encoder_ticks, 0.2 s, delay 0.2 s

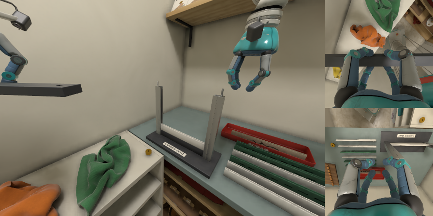R joints 123 73 -123 114 116 -64 56, 413 -296 317, 1 2 -100, 99 -14 1, 28, tips 0 -21 123, 21 0 123, 0 21 123, -20 0 123. L joints 86 65 -64 119 -77 94 9, 383 216 338, 1 -1 -100, 44 -90 1, 37, tips 0 25 122, 25 0 122, 0 -25 122, -24 0 122. Torso joints 512. Base. Head -12 21. Camera 167 -19 365, 91 -19 -36, -20 -98 0
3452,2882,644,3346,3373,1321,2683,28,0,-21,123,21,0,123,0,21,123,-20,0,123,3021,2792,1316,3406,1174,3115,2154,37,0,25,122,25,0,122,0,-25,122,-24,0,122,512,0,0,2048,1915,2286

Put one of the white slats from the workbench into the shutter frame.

3325,2956,644,3436,3211,1386,2739,28,0,-21,123,21,0,123,0,20,123,-20,0,123,3022,2793,1316,3406,1175,3116,2154,22,-1,4,112,2,7,110,-7,-1,110,6,7,105,512,0,0,2048,1915,2286
